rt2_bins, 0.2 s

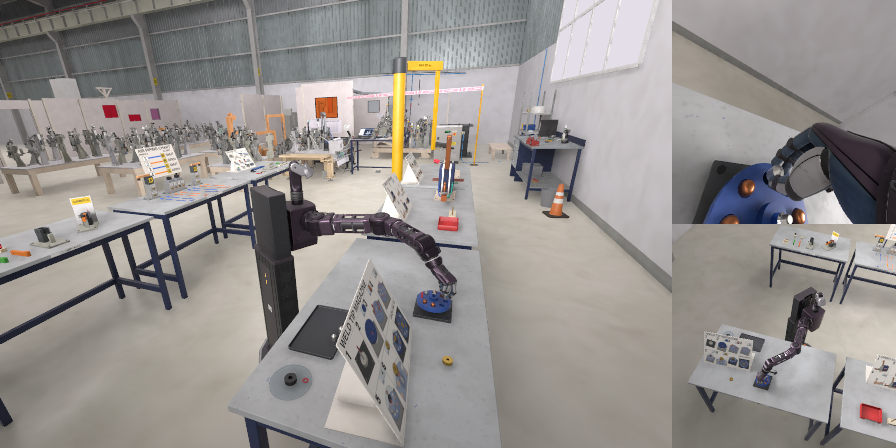R 248 -777 75, 0 0 -100, 10 -99 0, 8, tips 13 28 105, 21 49 106, 6 49 105, -9 36 47, -18 35 43. Base. Camera -630 -1393 743, 51 78 -35, 83 -56 -4

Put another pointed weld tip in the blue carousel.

0 128 128 122 128 128 128 255 128 128 128 128 128 128 128 128 128 128 128 128 128 128 128 128 128 128
